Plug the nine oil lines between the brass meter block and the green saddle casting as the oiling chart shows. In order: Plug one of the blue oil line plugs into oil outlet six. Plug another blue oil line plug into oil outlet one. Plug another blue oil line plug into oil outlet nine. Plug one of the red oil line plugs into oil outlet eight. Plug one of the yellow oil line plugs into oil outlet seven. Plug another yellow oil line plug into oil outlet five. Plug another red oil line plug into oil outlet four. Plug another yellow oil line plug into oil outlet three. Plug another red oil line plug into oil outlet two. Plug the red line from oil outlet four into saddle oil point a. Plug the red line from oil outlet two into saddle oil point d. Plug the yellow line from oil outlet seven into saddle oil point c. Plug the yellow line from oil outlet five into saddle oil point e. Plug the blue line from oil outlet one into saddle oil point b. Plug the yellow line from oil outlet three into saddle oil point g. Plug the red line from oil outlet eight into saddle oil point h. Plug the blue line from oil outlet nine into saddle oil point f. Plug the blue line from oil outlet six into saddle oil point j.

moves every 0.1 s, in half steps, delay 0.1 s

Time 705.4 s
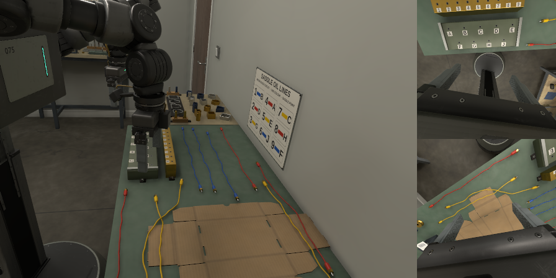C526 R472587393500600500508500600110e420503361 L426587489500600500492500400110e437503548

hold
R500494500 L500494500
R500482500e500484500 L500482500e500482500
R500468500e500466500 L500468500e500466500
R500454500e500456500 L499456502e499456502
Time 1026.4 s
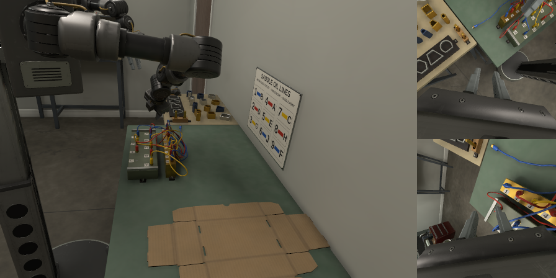C526 R450614534478577559564558449038e499534447 L415581596531591474436500423028e334511629

R530498539479568540505e492498529
R530498539482568539500e489504530
R529500538483568538500e489506530
R533498539483568538500
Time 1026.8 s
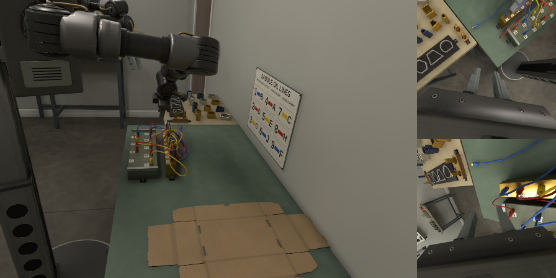C526 R456614542483580557511559420043e497534453 L415581596531591474436500423028e334511629

R532496540485570539505
R530498539486568537500 L500500500
R529500541487570536500
R530498539487572536500e484508533
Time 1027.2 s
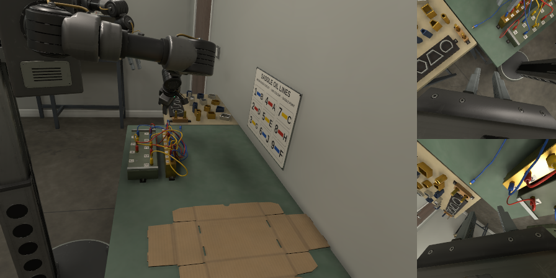C526 R463613551489583555454544423048e495537459 L415581596531591474436500423028e334511629

R530496539490570535505
R530496539491572534500
R534506542491572534500
R535520546494570533500
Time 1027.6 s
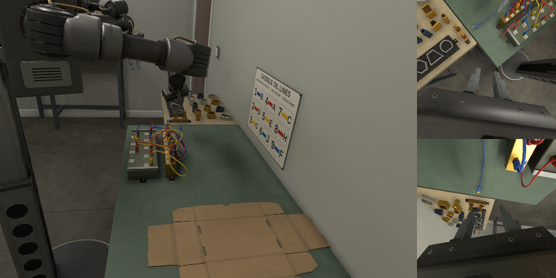C526 R470613560495585552411520459053e491540466 L415581596531591474436500423028e334511629

R533542546496556528500
R529564541497532513500
R525570533499514504503
R517558524
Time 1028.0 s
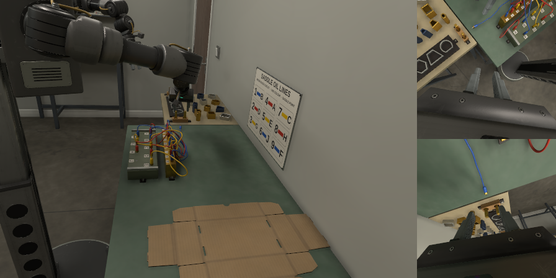C526 R477622570498587550400500497053e484548475 L415581596531591474436500423028e334511629

R510538513
R507522508
R503512502
hold
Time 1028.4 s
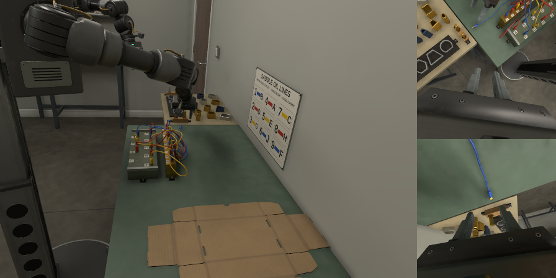C526 R480631573499587550400499499056e478553480 L415581596531591474436500423028e334511629

hold
hold
R500500500
R500502500e500494503
R498510503507498501500
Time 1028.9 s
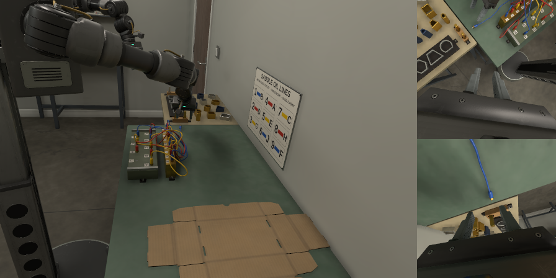C526 R480632573499587550400500499056e478553480 L415581596531591474436500423028e334511629

R494520508517496501500
R493532509523494503500
R493534512526494503500
R491542511526494500500
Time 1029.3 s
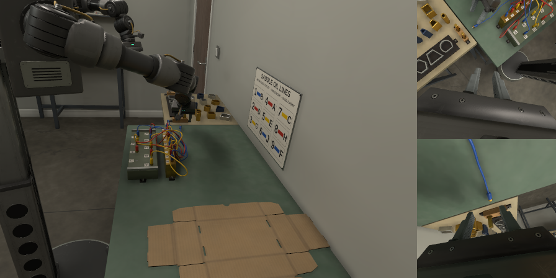C526 R479636575497581559400499496056e479558476 L415581596531591474436500423028e334511629

R491546511523494500500
R495540506516496500500
R496526502506500499500
R497514500
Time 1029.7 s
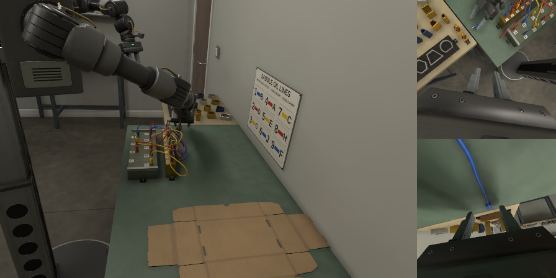C526 R477645577494571570400500492056e475568472 L415581596531591474436500423028e334511629

R500508500
hold
hold
R500500500500500500460
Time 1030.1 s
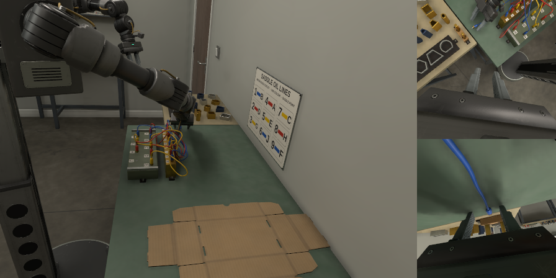C526 R477647577494571571400500492056e474570473 L415581596531591474436500423028e334511629

R500500500500500500460
R500500500500500500460
R500500500500500500460
R500502500500500500461
hold
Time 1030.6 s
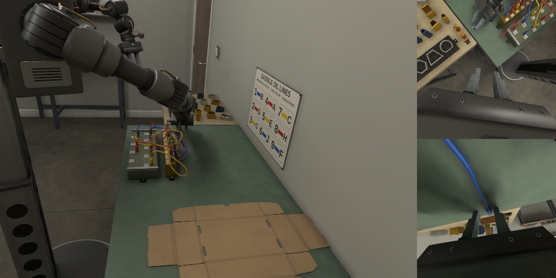C526 R477647577494571571400500492024e474570472 L415581596531591474436500423028e334511629

hold
hold
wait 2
R500464500
R501428496500496497500e542456482
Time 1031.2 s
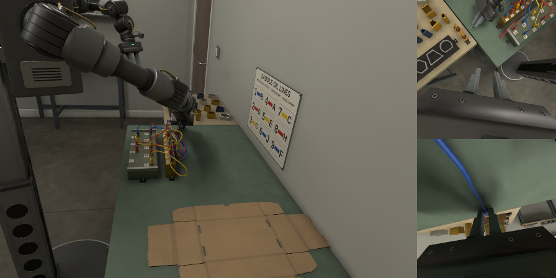C526 R477647577494571571400500492011e474570472 L415581596531591474436500423028e334511629

R506416479501476483500
R511420460500456467500
R512438449502444458500
R512458446503440457500
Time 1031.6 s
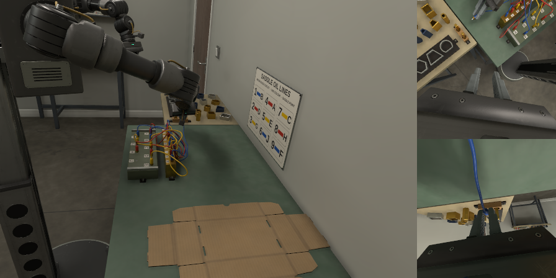C526 R478631573492571570404513476011e485558466 L415581597531591474436500423028e334511629

R513466444505438458500
R513468444506436457500e533436470
R514468447506438457500
R514466447509438456500
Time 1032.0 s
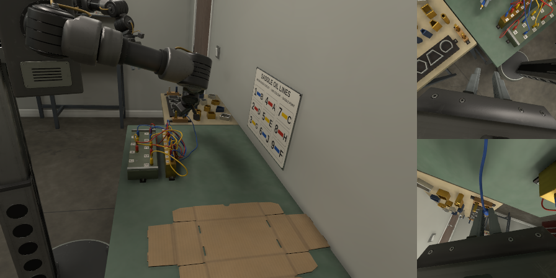C526 R481623561485573567434542439011e494545458 L415581596531591474436500423028e334511629

R512468446511438460500
R513466444512438459500
R513468444514438460500
R514468447515438461500
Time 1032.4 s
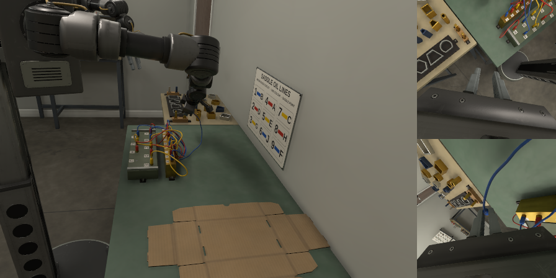C526 R484615549478574564485562423011e499533450 L415581596531591474436500423028e334511629

R510472455513446467500e508450476
R510474462512454471500
R508480471509464479500
R506486479507476485500e504488482
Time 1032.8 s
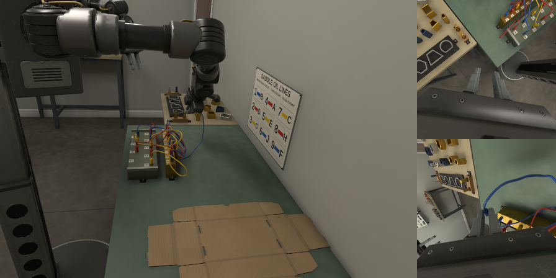C526 R486609539471574561533567434011e501522444 L415581596531591474436500423028e334511629

R503492487505484491500e506502482
R502496491504490495500e503508487
hold
hold
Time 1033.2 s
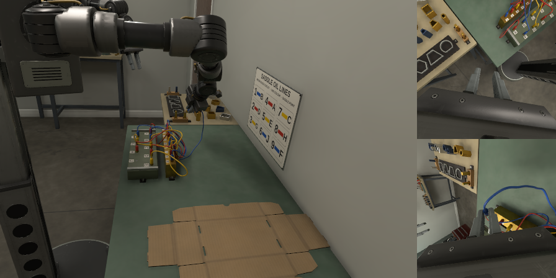C526 R487607536469574560547567442011e501521440 L415581596531591474436500423028e334511629

hold
hold
B500500496
B500500483
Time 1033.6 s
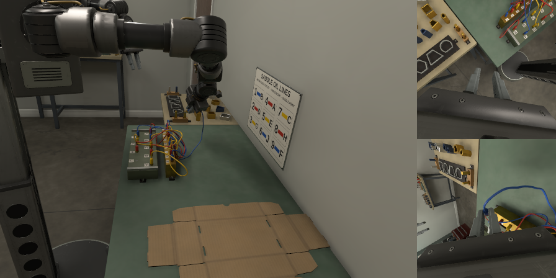C526 R487607536469574560547567442011e501521440 L415581596531591474436500423028e334511629

B500500466
R504500495 L505498497 B500500451
R503500492 B500500440
R503500492 L505500494 B500500437
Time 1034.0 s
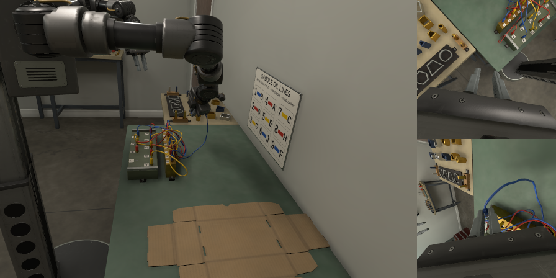C526 R493607524475574562541566438011e498521427 L427581591529591471430500429028e349511631

L501500496 B500500438
B500500444
B500500454
B500500471
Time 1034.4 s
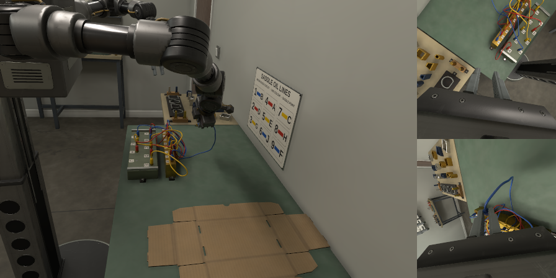C526 R501607497487574566529567431011e488521402 L449581575523591467418500443028e380511630

R499500504 L498500503 B500500488
R498500506 L496500505
hold
L498500503
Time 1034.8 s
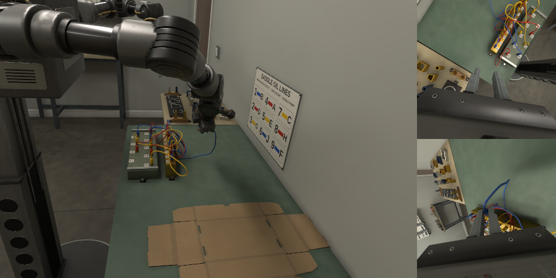C526 R502607490490574567525567430011e484522395 L454581571521591466415500448028e388511629

hold
hold
R480500484501484488500
R455502470506466477500e494494465
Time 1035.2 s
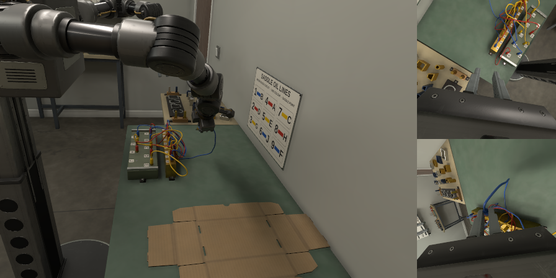C526 R502607490490574567525567430011e484521395 L453581571521591465415500448028e387511629

R436502458507452468500e490500451
R428502449510442462500e487504442
R425502446511440460500e486504440
R424504445512440461500e483508441
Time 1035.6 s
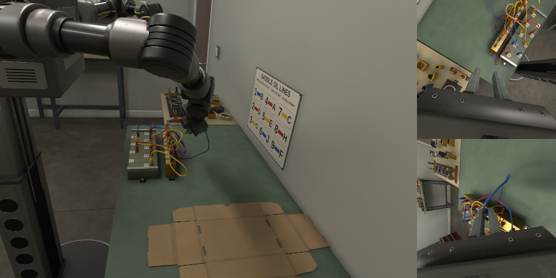C526 R489607482485573566561559448011e482521386 L453581571521591465415500448028e387511629

R424504445512440461500e480510441
R424502448515440461500e480508444
R424502448518440461500e476514443
R422502447518440461500e476514446
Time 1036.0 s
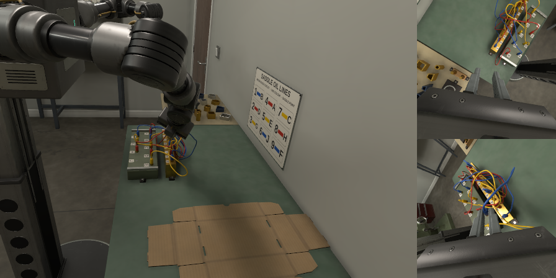C526 R473608470478573565592539488011e477523373 L454581571521591465415500448028e387511629

R422506447518440461500e472516448 Le500502500
R426512452520442462500e473524453
R438532472515458474500e483536474
R455550495510474485500
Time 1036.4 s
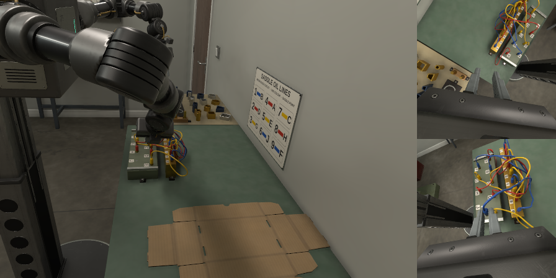C526 R456610459471571564594508534011e471527361 L453581571521591465415500448028e387511629

R474544507
R490528510
R498514506
R499508502
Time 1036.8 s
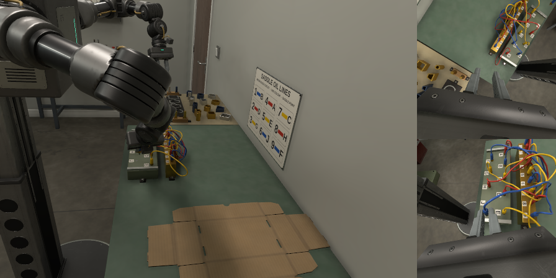C526 R449618459468571563589501545011e471534363 L454581571521591465415500448028e387511629

hold
hold
hold
hold
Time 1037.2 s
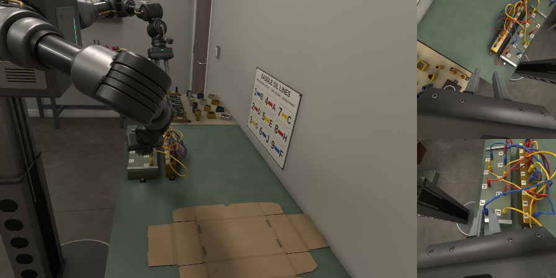C526 R449619459468571563590500545011e471535363 L453581571521591466415500448028e388511629

R492500517
R483502532
R477506543
R477510548501500498500
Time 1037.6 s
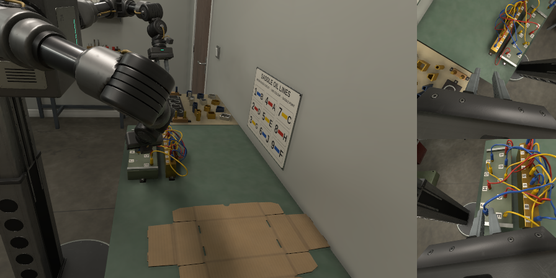C526 R447620463468571563589501545011e473536366 L453581571521591466415500448028e388511629

R482528539
R487544523
R493544509e501532521
R499536502
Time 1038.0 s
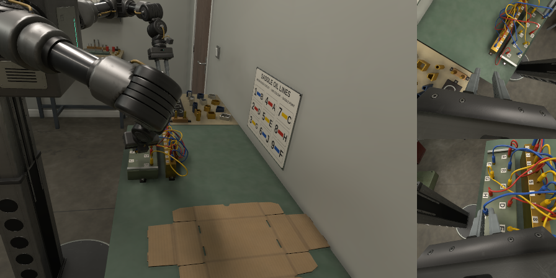C526 R443626471468571563589500545011e475544374 L453581572521591465415500448028e388511629

R501526498
R500516500
R500512500
R500510500
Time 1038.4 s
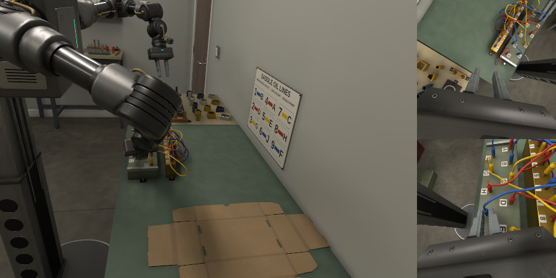C526 R443632471468570564589500545011e475548376 L454581571521591466415500448028e387511629

R500508500
R500508497
hold
hold
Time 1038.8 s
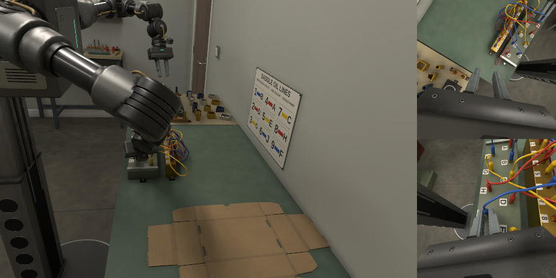C526 R443633472468570564589500545011e475549376 L453581571521591465415500448028e387511629

R498506499
R498510499
R498514499
R498516499
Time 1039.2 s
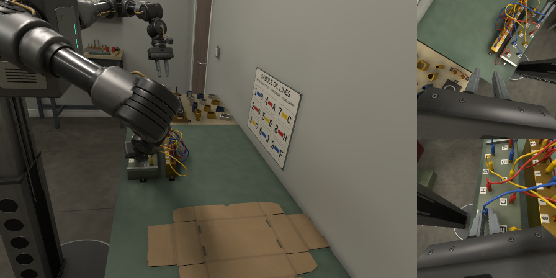C526 R443634472468570564589499545011e475549376 L453581571521591465415500448028e387511629

R498518499
R498520499
R498518499
R500522497
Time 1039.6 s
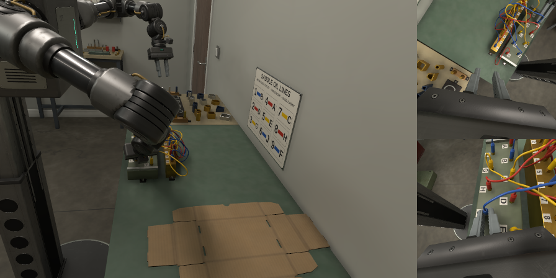C526 R443635472468569565589499545011e474550376 L453581571521591465415500448028e387511629

R500524497
R501500498496500499500
hold
hold
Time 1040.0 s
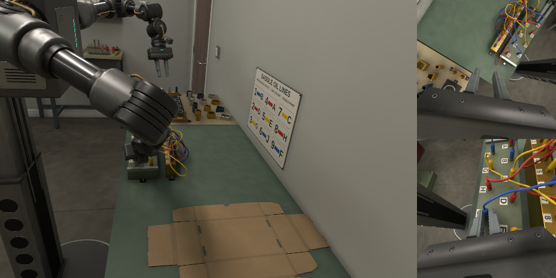C526 R443635472468570564589500545011e474551376 L453581571521591465415500448028e387511629

hold
hold
hold
R500498497498500499500
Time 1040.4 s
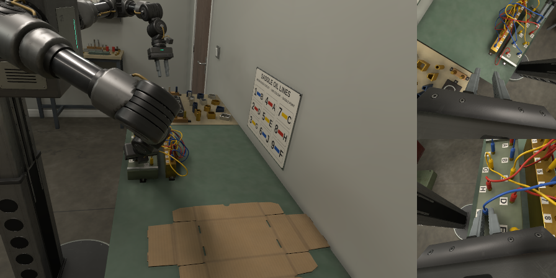C526 R443635472468570564589500545011e474550376 L453581571521591465415500448028e387511629

hold
hold
hold
R498500499
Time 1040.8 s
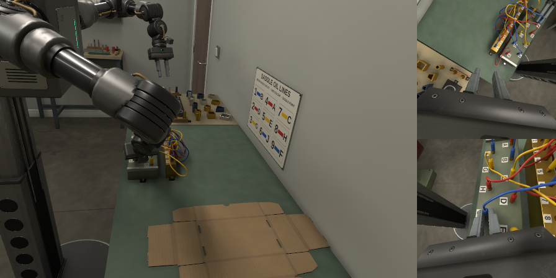C526 R443635472469571563589500545011e474550376 L454581571521591465415500448028e387511629

hold
hold
hold
R498500499500500500510
R498500499500500500508
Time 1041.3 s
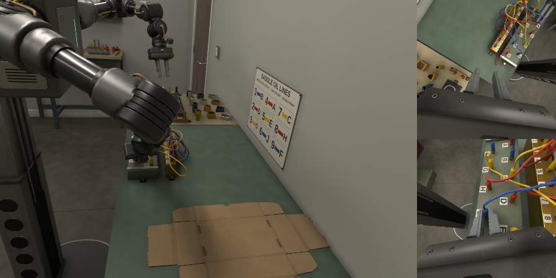C526 R443635472469571564589499545011e474550376 L454581571521591465415500448028e387511629

hold
hold
R501498498
R510474485499500502500
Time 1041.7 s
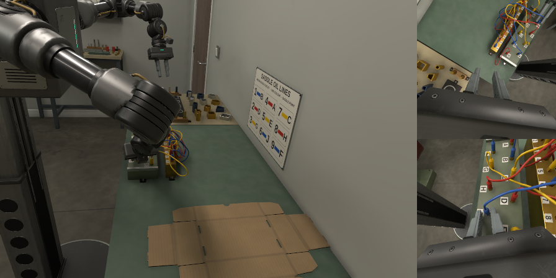C526 R443635471469571564589499545019e474550376 L453581571521591466415500448028e387511629

R519444466499500502508
R520414462496508505500
R516396467490518513500
R519414469483532525500e494422465
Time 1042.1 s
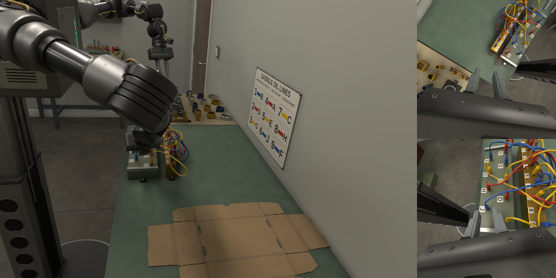C526 R447621465470571563591503541027e474541369 L454581571521591465415500448028e387511629

R525446469476548534500
R526468467472558542500
R528476464472560542500
R528476461474560540500
